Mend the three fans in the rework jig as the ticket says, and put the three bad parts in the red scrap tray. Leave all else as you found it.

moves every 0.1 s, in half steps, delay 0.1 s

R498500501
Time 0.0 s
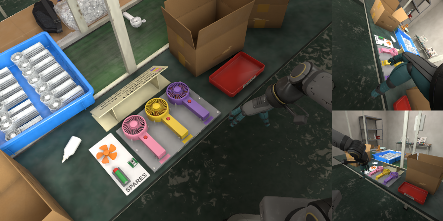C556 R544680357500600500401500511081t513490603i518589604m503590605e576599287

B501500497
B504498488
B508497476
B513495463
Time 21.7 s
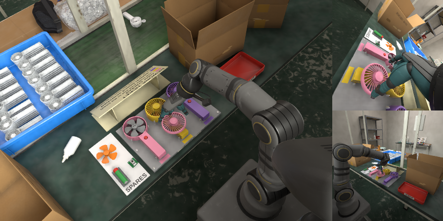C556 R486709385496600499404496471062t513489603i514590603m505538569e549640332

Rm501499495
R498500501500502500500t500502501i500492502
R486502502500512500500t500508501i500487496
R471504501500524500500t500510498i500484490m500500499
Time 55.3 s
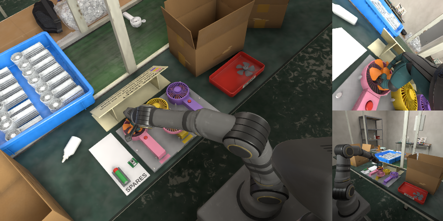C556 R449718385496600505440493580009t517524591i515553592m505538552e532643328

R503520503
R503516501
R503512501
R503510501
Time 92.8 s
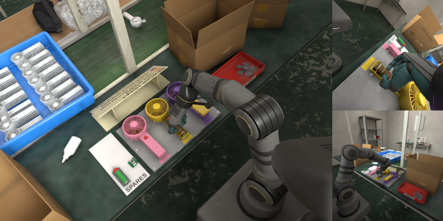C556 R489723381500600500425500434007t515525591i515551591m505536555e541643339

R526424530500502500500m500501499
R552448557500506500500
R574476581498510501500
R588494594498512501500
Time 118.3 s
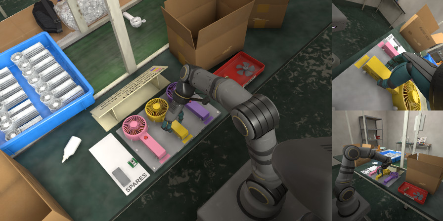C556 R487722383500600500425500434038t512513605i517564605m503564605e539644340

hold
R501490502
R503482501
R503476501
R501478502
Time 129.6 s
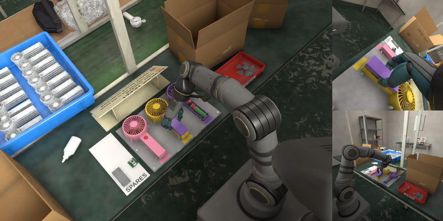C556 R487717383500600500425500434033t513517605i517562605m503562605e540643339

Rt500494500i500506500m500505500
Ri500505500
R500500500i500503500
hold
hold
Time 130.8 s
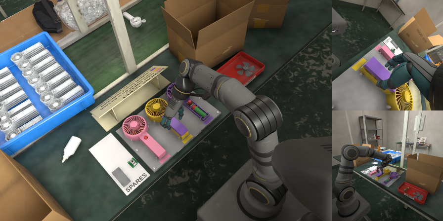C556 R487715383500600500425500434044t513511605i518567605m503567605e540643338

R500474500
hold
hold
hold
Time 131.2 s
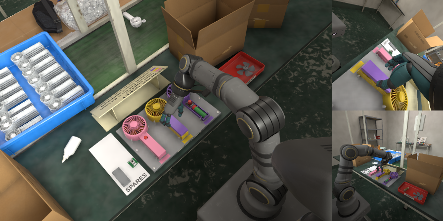C556 R487710383500600500425500434044t513511605i518567605m503567605e541642337

hold
Rt500498500i500504500m500496499
Rt500491501i498511501m501485491
Rt500484500i496517500m501474476
Rt500481498i496517498m502474464
Rm501486469
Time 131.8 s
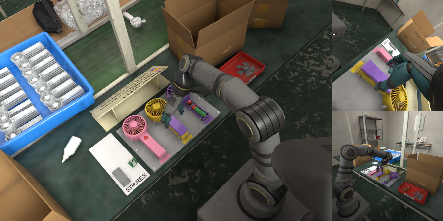C556 R487710383500600500425500434052t513500605i515582606m505547590e541642337

Ri498505498m500496482
Rm501498494
Rm500499496
hold
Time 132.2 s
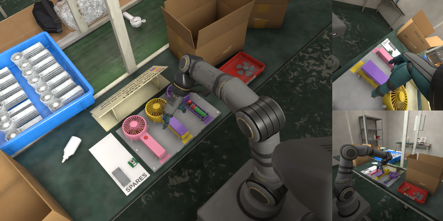C556 R487710383500600500425500434059t512490603i513587605m505537565e541642337

R506500511t500508500i500495500m500500498
R515502529t500513497i500489494
R530504554t500516490i500488491
R546506580t500513488i500491489
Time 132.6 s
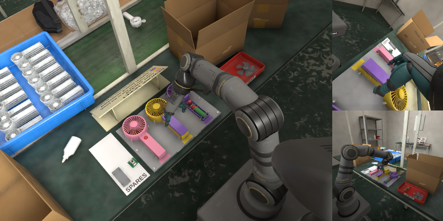C556 R488711386500600500425500434045t513499602i512577605m505537563e541643338

R556508598t500511490i500492489
R561512607t501511495i501490494e474538569
R553518594t501510498i501490497
R536528566t501506499i501494499
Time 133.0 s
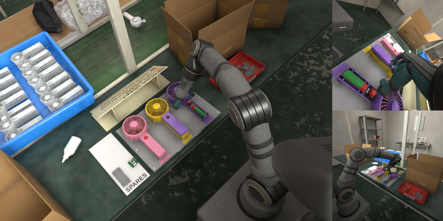C556 R498712403500600500425500434025t513514591i513565592m505537563e538647348

R520530538i501495500
R509522516t500500499i500495500
Rt500499500i500496500
Rt500501500i500498500
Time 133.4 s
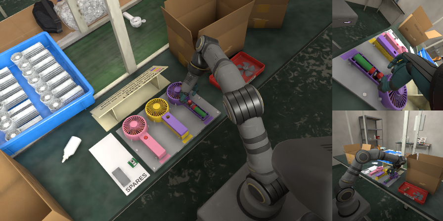C556 R502717409500600500425500434017t514518590i514558592m505537563e535652355

Rt500503501
Rt500504499i501495498m500500499
Rt500501500i500499500m500499500
Rt500503499i500497499m500500499
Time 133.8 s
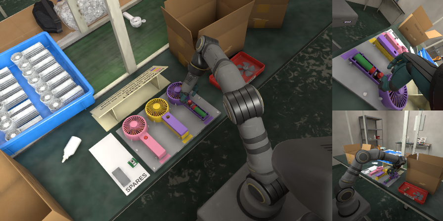C556 R502717409500600500425500434013t514521590i515555591m505537562e535652355

Rt500500501i499502501m500500501
Ri500502500
hold
Ri500501500
R498506501498500501500
R497522499494500506500m500500499
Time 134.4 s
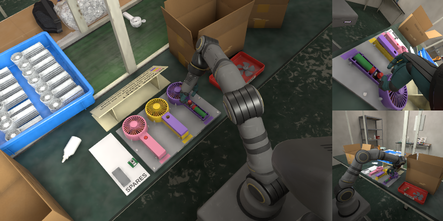C556 R502717409500600500425500434013t514521591i514557591m505537563e535652355

R496534499492500509500
R498538501
R498528501
hold
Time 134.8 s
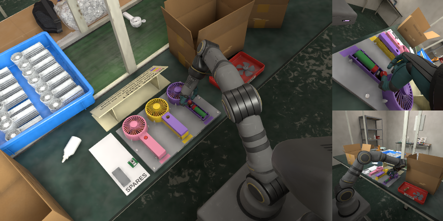C556 R501722409496600497425495434013t514521591i514557591m505537562e535654357

R502506499
hold
hold
hold
Rt501505499i501495500
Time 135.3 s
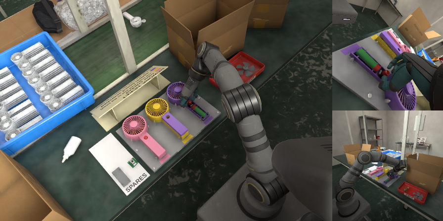C556 R501724409496600497425495434013t514521591i514557591m505537562e535654357

hold
hold
Ri500495500
Rt500497500i500495500
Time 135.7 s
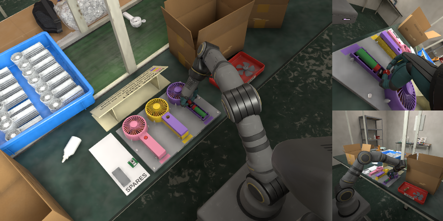C556 R501723409496600497425495434007t515525590i515553591m505537562e535654357

Ri500495500
Rt500499500i500500499
Rt500504499i500498498
Rt501507498i501496498m500500497
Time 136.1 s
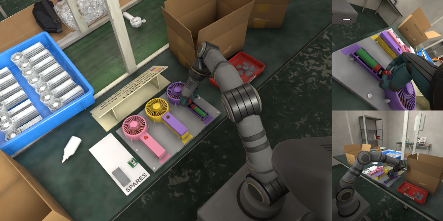C556 R501723409496600497425495434007t514523590i515549591m505536562e535654357

Rt500503500i500496501m500500501
Rt500501500i500500501m500500501
Rt500503498i500498498m500501500
Rt501506497i501496497m500500497
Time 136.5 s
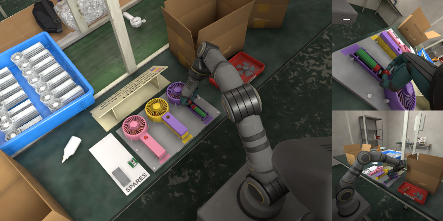C556 R501723409496600497425495434005t515525591i515548592m505536562e535654357

Ri501495497
Rt500507498i501494498m500500497
Rm500500497
hold
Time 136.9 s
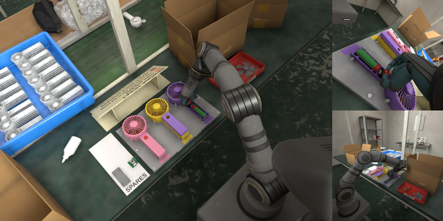C556 R501723409496600497425495434005t515526591i515548591m505537558e535654357

Rt501507497i501494497m500500497
hold
hold
R500484500m500500498
R497466497
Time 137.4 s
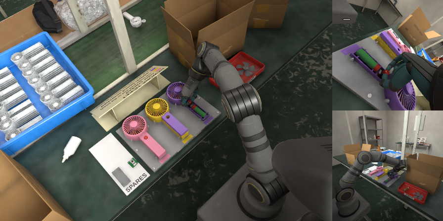C556 R501723409496600497425495434005t515526591i515548591m505537555e535654357

R485448480
R468442453m500501499
R450458421
R437478400
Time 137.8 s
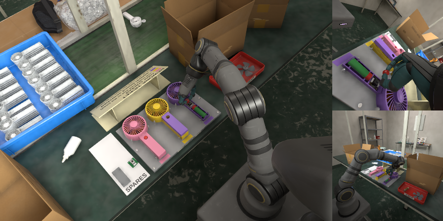C556 R498715404496600497425495434005t515525591i515548591m505537553e536651354

R435498395
R440508404
R458518434
R478524465
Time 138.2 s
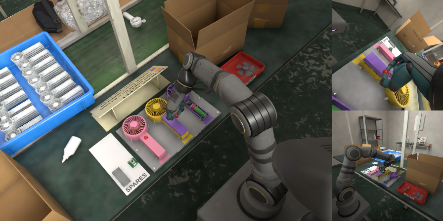C556 R487714387496600497425495434004t515527590i515548591m505538553e538644342

R494520489
hold
R501502502
hold
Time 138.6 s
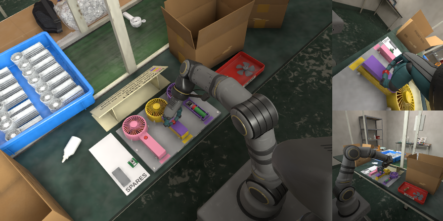C556 R485717384496600497425495434003t515527590i515548591m505538553e539644341

hold
Rt500503499i501497499
Rt500499500i500499500
Ri500501500
Rt500498500i500502500
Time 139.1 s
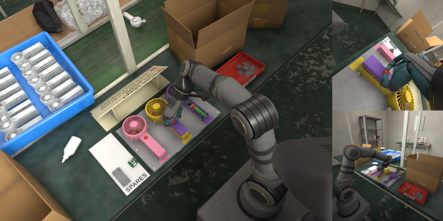C556 R485717384496600497425495434004t515526590i516548592m505538553e539644341

Rt500498500i500503500
Rt500497501i500503500
Rt499493501i499507500m500499503
Rt499495501m500500505
Rt499499500m500500505
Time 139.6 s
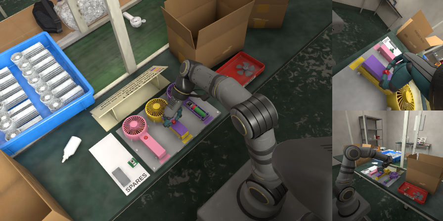C556 R485718384496600497425495434010t515523591i515552592m505538553e538644341

Rm500500505
Rm500500504
Rm500499504
hold
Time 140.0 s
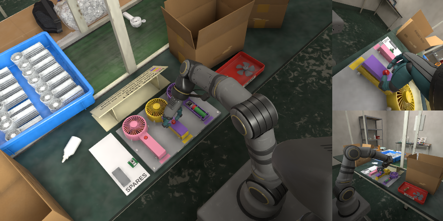C556 R485717384496600497425495434013t514521591i515557592m505537560e538644341

hold
R509488516
R521478533498502501500
R539478565498504501500
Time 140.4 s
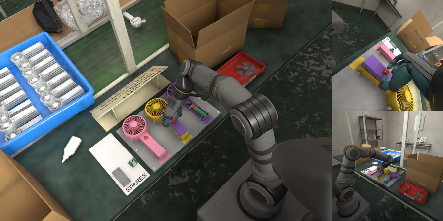C556 R486717385496600497425495434013t514521591i515557592m505536562e538644341

R556488589498508501500
R565500607499508503500
R567506605499510503500
R551520580e488534554
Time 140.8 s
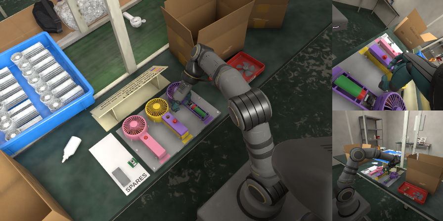C556 R496714400495600496422493437013t514521591i515557592m505536562e538647348

R533530550
R514526523
R505514509
hold
